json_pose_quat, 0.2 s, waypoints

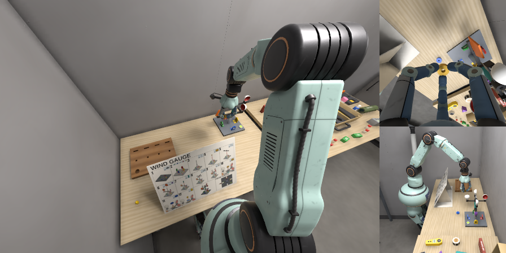R 481 -148 232, -1 0 -100, 43 -90 0, 21, tips 0 -17 146, 17 10 146, -17 10 146. Base. Camera 43 190 771, 60 -17 -78, -27 -96 0
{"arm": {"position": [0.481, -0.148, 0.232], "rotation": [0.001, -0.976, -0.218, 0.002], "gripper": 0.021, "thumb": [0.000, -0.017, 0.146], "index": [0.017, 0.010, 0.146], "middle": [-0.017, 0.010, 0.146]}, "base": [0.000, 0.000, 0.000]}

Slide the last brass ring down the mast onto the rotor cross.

{"arm": {"position": [0.506, -0.180, 0.277], "rotation": [0.001, -0.980, -0.197, 0.002], "gripper": 0.006, "thumb": [0.000, -0.014, 0.145], "index": [0.012, 0.006, 0.143], "middle": [-0.011, 0.008, 0.144]}}
